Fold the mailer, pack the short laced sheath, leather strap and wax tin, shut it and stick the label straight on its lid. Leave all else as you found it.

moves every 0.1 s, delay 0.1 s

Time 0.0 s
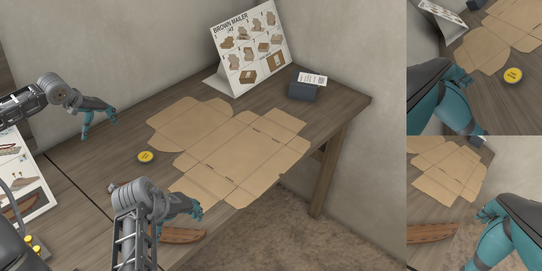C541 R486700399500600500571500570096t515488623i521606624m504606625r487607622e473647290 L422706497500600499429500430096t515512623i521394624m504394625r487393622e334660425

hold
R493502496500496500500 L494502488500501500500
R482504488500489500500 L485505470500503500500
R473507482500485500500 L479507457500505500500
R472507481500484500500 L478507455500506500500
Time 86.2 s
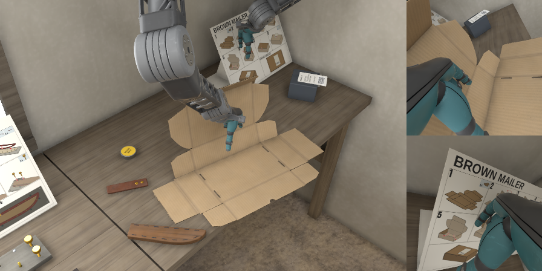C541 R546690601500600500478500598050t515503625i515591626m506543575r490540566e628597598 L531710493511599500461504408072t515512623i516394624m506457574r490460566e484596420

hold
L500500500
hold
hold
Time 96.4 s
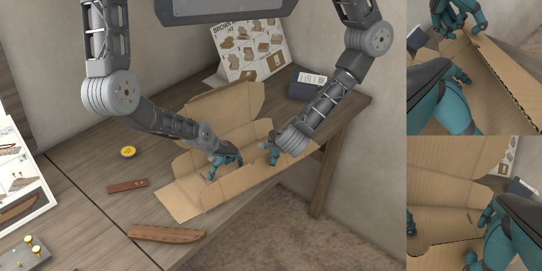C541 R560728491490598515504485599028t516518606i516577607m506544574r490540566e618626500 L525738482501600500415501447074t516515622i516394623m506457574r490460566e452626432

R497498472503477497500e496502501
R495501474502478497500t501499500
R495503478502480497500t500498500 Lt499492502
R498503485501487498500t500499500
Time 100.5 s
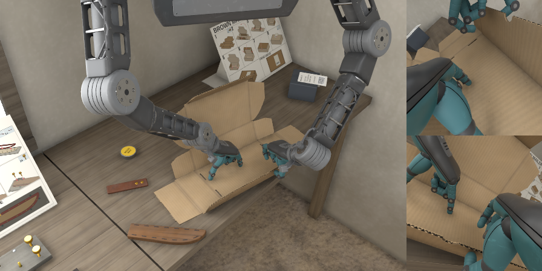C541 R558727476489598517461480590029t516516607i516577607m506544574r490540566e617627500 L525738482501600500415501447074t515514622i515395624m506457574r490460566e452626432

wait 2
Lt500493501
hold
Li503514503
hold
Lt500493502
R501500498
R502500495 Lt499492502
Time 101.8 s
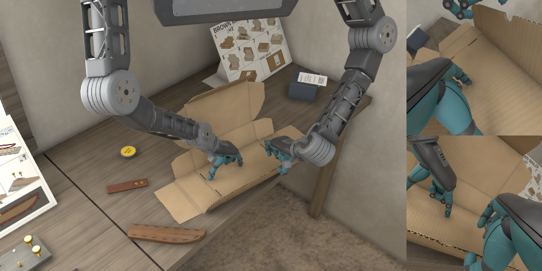C541 R560719474489598517461480590029t516516607i516577607m506544574r490540566e620625500 L525738482501600500415501447074t515515622i515395624m506457574r490460566e452626432

R499495500501500500500
hold
R500500500
hold
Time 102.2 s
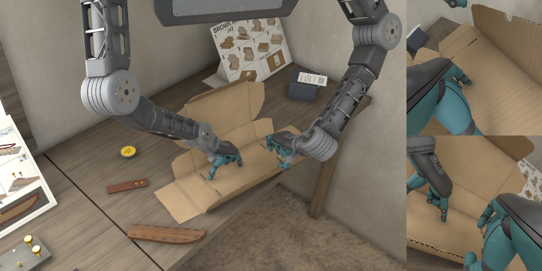C541 R560716474489598518461479590029t516516607i516577607m506544574r490540566e623623500 L525738482501600500415501447073t515514622i515395624m506457574r490460566e452626432

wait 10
Lt500493501
hold
hold
Lt500493502
hold
hold
hold
Lt500493502
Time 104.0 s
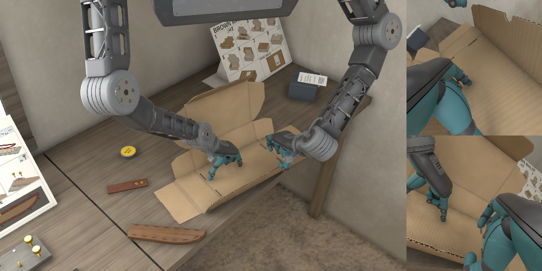C541 R560716474489598518461479590029t516516607i516577607m506544574r490540566e623623500 L525738482501600501415501447074t515515622i515396624m506457574r490460566e452626432

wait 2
R500509499502496500500
R500522500505491501500e487511501 L496510496
R500529502506489502500 L496511496
R499527504506489502500
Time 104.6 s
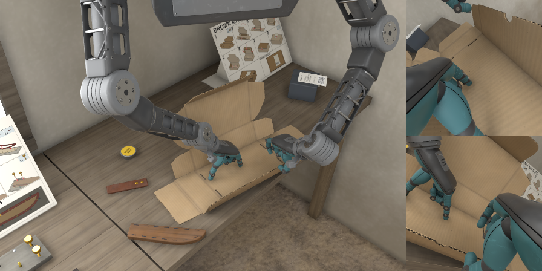C541 R560720473487597521456476586029t516516607i516577607m506544574r490540566e620625500 L525738482501600501415501447073t515515622i515396624m506457574r490460566e452626432

R498515508503495501500
R495500517498503501500
R496494523494512500500
R500495524491520500500
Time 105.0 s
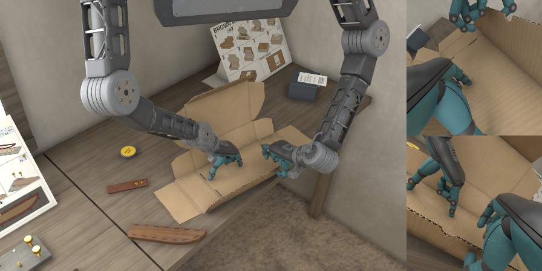C541 R559727478483596524451471582029t516516607i516577607m506544574r490540566e617627502 L525738482501600501415501447073t515514622i515396624m506457574r490460566e452627432

R502498525491524501500t499500500
R504500526494525503500e502498503
R502504526496524503500t499501500
R499509526496522501500
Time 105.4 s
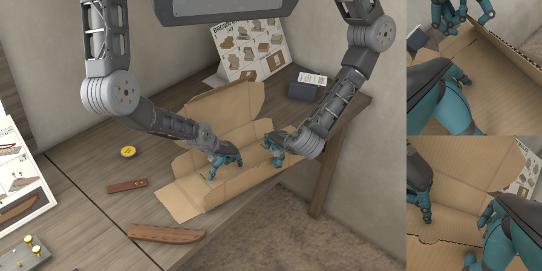C541 R560726488488598516481482596030t516516607i516577607m506544574r490540566e620625504 L525738482501600501415501447073t515514622i515396624m506457574r490460566e452626432

R496512521496516500500
R494513516497509500500
R494513513498506499500
R494514513498505499500
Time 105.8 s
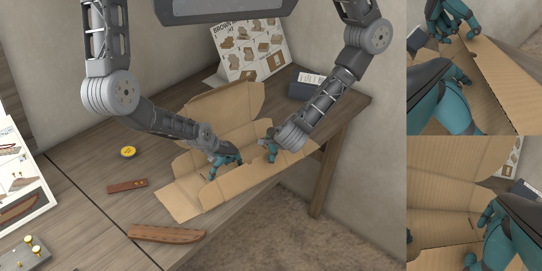C541 R559730496490599513505488599029t515516607i516577607m506544574r490540566e618626504 L525738482501600501415501447073t515514622i515396624m506457574r490460566e452626432

R494513512499503499500t501501499 L496512497t501494501i503513503
Lt502494501
R499503507503499500500t504500500
R503494501505496500500
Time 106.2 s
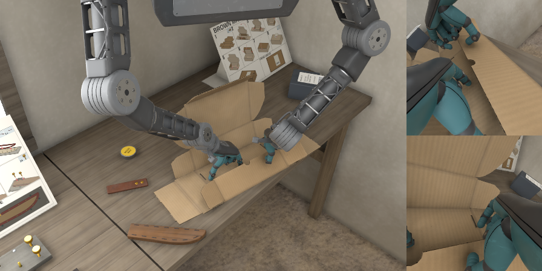C541 R558732497491599509509492599028t513517606i516577607m506544574r490540566e617627504 L525738482501600501415501447073t513515622i514396624m506457574r490460566e452626433

R505488492506492500500t504500500
R505486483506488500500t503501500e505497499 Lt502493502
R503489477506484500500e502498500
R501493476505481499500
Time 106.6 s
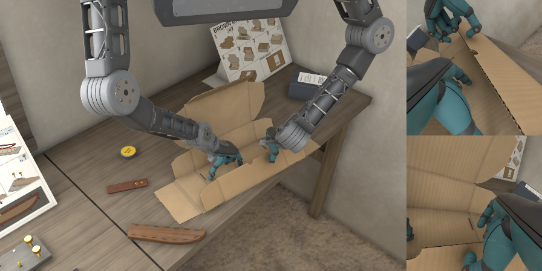C541 R560728494490598514498486599028t517517607i516577607m506544574r490540566e620626504 L525738482501600501415502447074t515515621i515396624m506457574r490460566e452627432

R499497475504480498500
R498500475503480497500 Li503512503
R498502476502483497500t499500500
R500502477502486498500
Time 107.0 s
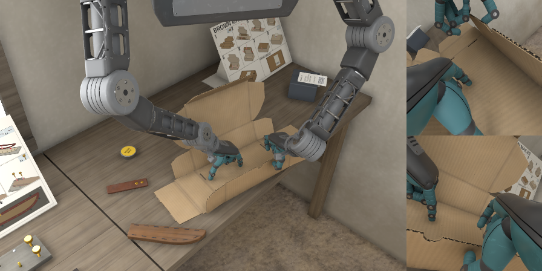C541 R559726484488598517470480593028t518517607i516577607m506544574r490540566e620626503 L525738482502600501415502447074t515515622i515396624m506457574r490460566e452627433

R501489481501491499500
R504470488t499499500
R505469494e515489506
R503485497
